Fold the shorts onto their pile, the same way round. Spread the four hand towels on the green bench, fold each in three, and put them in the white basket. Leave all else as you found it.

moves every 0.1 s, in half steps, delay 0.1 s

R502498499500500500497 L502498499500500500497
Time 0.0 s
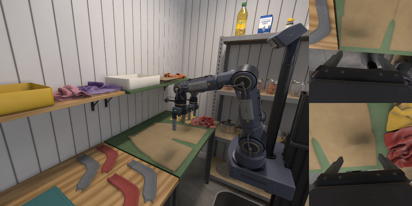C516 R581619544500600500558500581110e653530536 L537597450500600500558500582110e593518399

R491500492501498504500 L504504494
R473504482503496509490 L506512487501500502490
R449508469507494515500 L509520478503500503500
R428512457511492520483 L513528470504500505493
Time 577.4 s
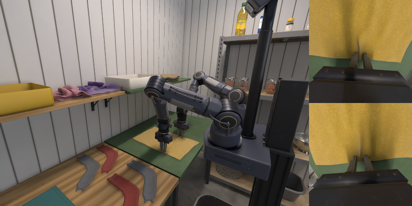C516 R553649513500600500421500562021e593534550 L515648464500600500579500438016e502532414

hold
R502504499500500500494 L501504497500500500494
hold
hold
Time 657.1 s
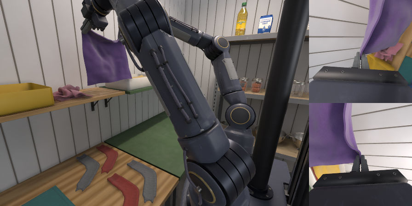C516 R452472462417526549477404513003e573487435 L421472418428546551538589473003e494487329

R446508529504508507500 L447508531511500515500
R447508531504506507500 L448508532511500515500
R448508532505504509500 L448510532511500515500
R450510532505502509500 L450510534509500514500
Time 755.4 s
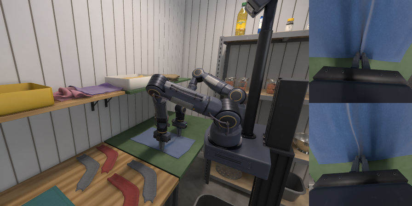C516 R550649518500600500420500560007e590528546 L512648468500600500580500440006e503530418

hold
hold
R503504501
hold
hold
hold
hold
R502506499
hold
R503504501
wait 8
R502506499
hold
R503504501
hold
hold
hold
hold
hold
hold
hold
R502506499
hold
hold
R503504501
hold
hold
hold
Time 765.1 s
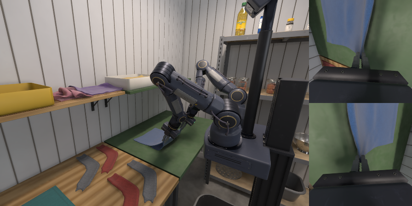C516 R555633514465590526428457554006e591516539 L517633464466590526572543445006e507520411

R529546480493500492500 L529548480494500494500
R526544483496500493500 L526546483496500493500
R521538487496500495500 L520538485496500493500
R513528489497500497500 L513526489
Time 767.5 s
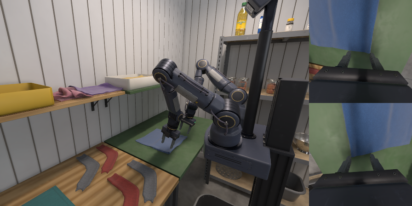C516 R556634513483598513422479559058e593510535 L518634463483598513578521441058e512512415

R456488527492500490500 L457488529492500490500
R457492529492500490507 L457492529492500490506
R457496529492500490500 L459496529492500490500
R457500529492500490505 L458498531492500488506
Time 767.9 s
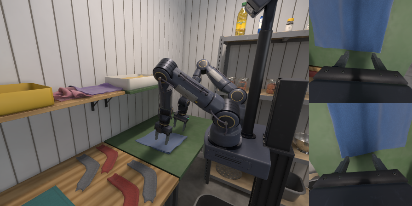C516 R547633519490599508421488560070e594513539 L509633470490599507579512440069e511514415

R459504529492500490500 L457504529492500490500
R460510526492500490506 L459510529492500490506
R460516526492500490500 L461516528492502490500
R460520526493500492503 L463520527493500492500
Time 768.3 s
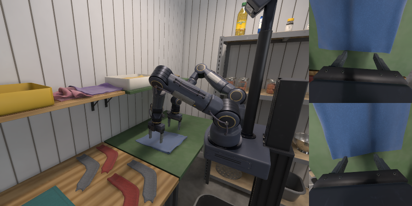C516 R538635525498600502421498561081e592522544 L500635476499600501579502439081e506523417

R471520520494500494500 L471520520494500494500
R479516513496500495500 L480516515496500495500
R490508508 L491508505
R499502503500500500500 L498502501500500500503
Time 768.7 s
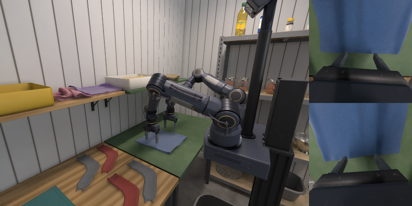C516 R533638528503600498421503561084e590528545 L495638479503600498579497439081e504529420

R502498499
hold
hold
hold
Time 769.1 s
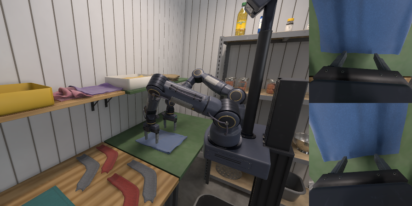C516 R533638529502600498421503561084e589529545 L495638479503600498579497439084e504530421

hold
R504508499 L503506497
R504516499 L503516497
R504528499 L503526497
R504532499 L504532499e492528507
R504530499 L504530499e492528507
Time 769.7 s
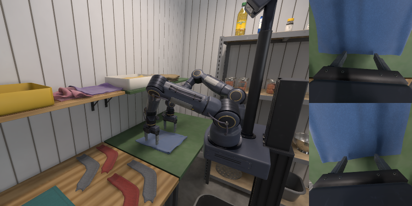C516 R533642529502600498421503561084e588531545 L495641479503600498579497439084e504532421

R502522499 L502522499
R502512499 L502510499
hold
hold
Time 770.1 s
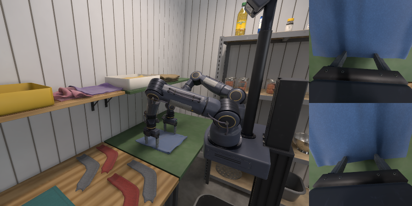C516 R533647529502600498421503561084e587534546 L495647479503600498579497439084e502535422

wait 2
R502500499 L502502499
R502504499 L502504499
R502508499 L501506497
R502508499 L501506497
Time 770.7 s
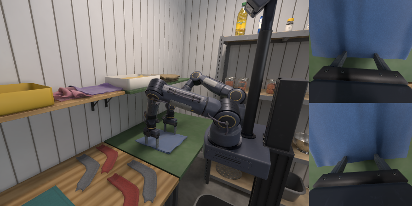C516 R533647528502600498421503561084e586535546 L495647479503600498579497439084e502536422

R502506499 L502508499
R502506499 L502508499
R502506499
hold
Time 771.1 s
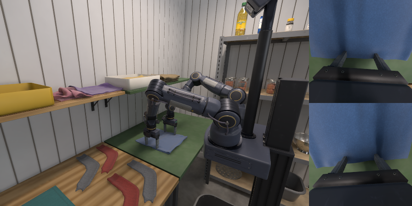C516 R533648528502600498421503561084e586535546 L495648479503600498579497439084e502537423

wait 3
R502506499500500500490 L502506499500500500490
hold
R502504499500500500490 L502504499500500500490
hold
R502506499500500500490 L501504497500500500490
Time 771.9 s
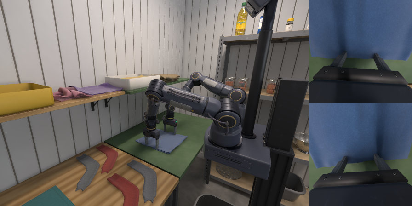C516 R533648528503600498421503561076e586535546 L495648479503600498579497439081e502537423

R502506499500500500490 L501504497498500501490
R502504499500500500490 L501506497498500501490
R502504499500500500490 L502506499500500500490
R501506502500500500490 L502504499499500498490
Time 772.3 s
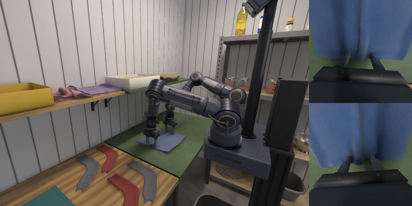C516 R533648528503600498421504561058e586535546 L495648479503600497579496439062e502537423

R501506502499500498490 L501504497499500498490
R503504501499500498490 L499506498500500500490
R502504499500500500490 L501506497500500500490
R502506499500500500490 L501504497497500499490
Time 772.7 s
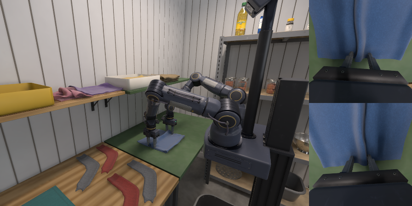C516 R533648528504600497421505561037e586536546 L495648479503600497579496439038e502537423

R502506499499500498490 L501504497497500499490
R503506501497500499490 L500506500499500498490
R503506501497500499490 L502506499499500498490
R503506501499500496490 L502504499497500497490
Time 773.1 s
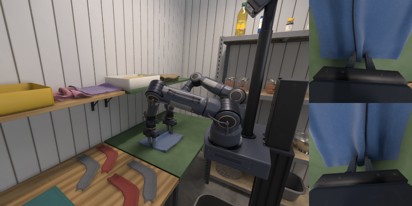C516 R533648528505600496421506561021e586537546 L495648479505600496579494439026e502538423

R503506501498500494490 L501506497497500497490
R503506501499500496493 L500506500497500497491
R504506501497500499493 L501504497497498497493
R504506501499500498494 L501506497499498498494
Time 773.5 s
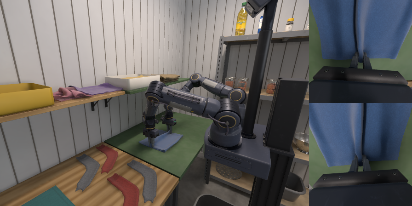C516 R533648528508600494421510561012e585538546 L495648479507600494579491439012e502539424

R503506501500500500494 L501506497500500500494
R502506499500500500494 L501504497500500500494
hold
hold
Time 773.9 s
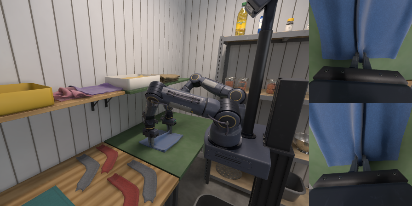C516 R533648528508599493421510561011e586538546 L495648479508599494579490440011e502539424

hold
L501506497
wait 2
R503494501506500504500 L501494497502500506500
R503480501510500509500 L501480497506500511500
R501462502514498516500 L500462500512500517500
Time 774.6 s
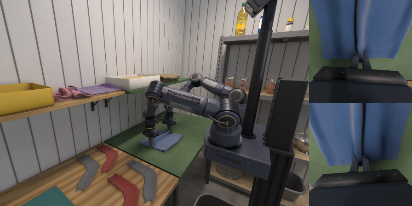C516 R533647529505600496421506561011e586535546 L495647479505600496579494439011e502536423

R499448503515498520500 L498448501515500520500
R497440503518500523500 L496440501517500524500
R497440505518500523500 L495440504518500523500
R494440506518500523500 L492440507518500523500
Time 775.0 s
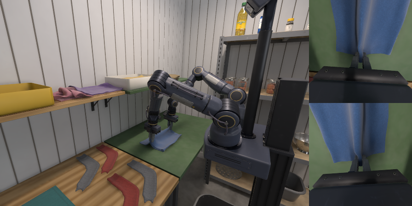C516 R532635529489599509421486560011e590520541 L494635480489599508579514440010e507522419

R490442508518500523500 L490442508517500524500
R487440511520500523500 L487440511517500524500e530448490
R487442511520500523500 L487442511518500523500
R487444511518500523500e516456467 L486444509518500523500
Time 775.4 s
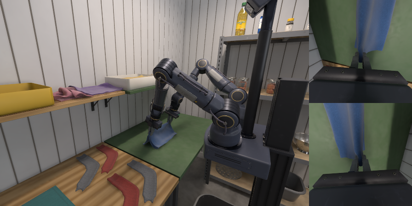C516 R530625531475595520425468557011e592510535 L492625482475595519575531442010e512513418

R491446510518500523500e516462473 L490446508517500524500
R494458506515500520500e512472479 L494458506513500521500
R497472503511500515500e507482483 L495472504511500515500
R498486501e503492491 L496486501
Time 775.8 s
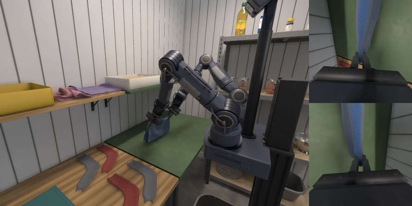C516 R527615533461587530431451553010e596502529 L490615483460587529569549447010e518504416

Re499498498
L502498499
hold
R502498499
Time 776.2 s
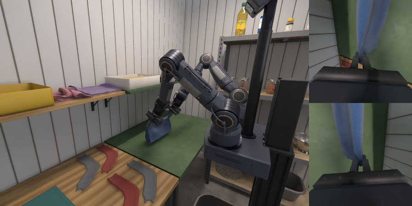C516 R527614533460586532432449552010e596501527 L489614484459586531568551448010e519503415

hold
hold
L503498497
hold
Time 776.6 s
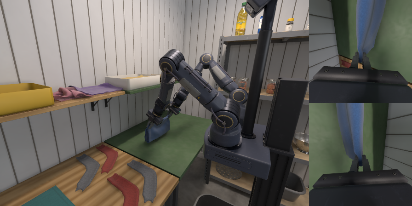C516 R527614533460586532432449552010e596501527 L489614483459586531568551448010e519503415

hold
hold
hold
R509504495 L507504496
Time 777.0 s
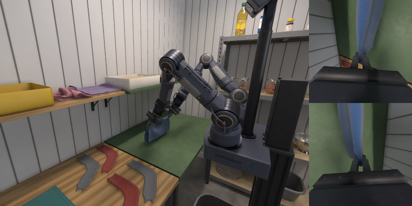C516 R527614533460586532432449552010e596501527 L489614483459586531568551448010e519503415

R517510488 L515508489
R525514481501500502500 L525514481503500501500
R532518476 L530518477
R535522473498500501500 L534522476500500500500
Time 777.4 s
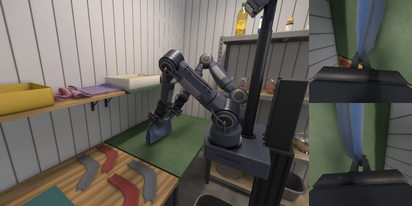C516 R531617530459585532432448552010e596501528 L493617480459585532568552448010e518504414

R537522473 L536522475499500498500
R538522475497500499500 L537522473499500496500
R537522473499500496500 L537522471497500497500
R535522473499500496500 L535522473
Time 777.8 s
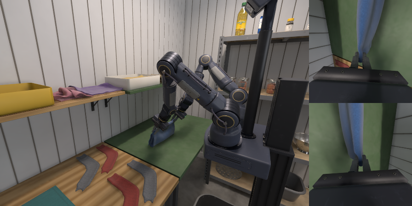C516 R539621524460586531432450553010e594503529 L501621475460586531569550448010e516507413

R535522473 L535522473497500499500
R536524475497500499500 L535524473499500496500
R535526473497500497500 L535526473
R532528475 L532528475497500499500
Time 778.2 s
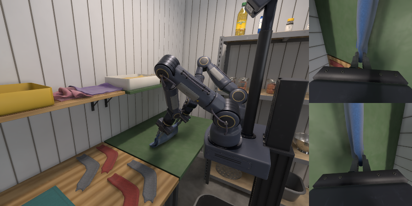C516 R545626519461587529431451553010e593506530 L507626470462587530569549447010e514509412

R530530477499500496500 L530528477497500499500
R531532479 L530532477497500497500
R531532479497500499500 L530532477
R530534477497500499500 L530534477497500499500
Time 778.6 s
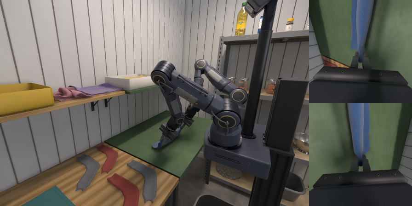C516 R551633515463588529430453554010e588511532 L513632465463588528570547446010e510515412

R528534478 L529534480497500499500
R527534480499500496500 L527534480
R526534483 L525534481499500498500
R520530485 L520530485499500498500
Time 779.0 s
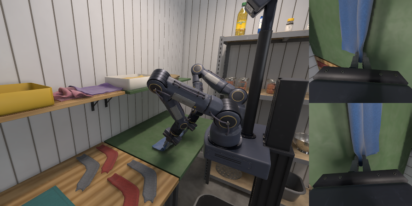C516 R556640510464589527429455555010e584519534 L518640461464589527571545446010e505524413

R515522489 L515522489499500498500
R509512495 L508512493
hold
hold
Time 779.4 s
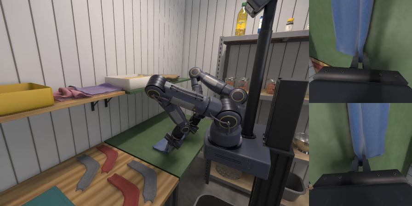C516 R559644509465589527429455555010e580526535 L521644459465590527571544446010e502531413

hold
hold
R494482506 L492482507
R485462511 L483462512
R480438515 L478438516501500502500
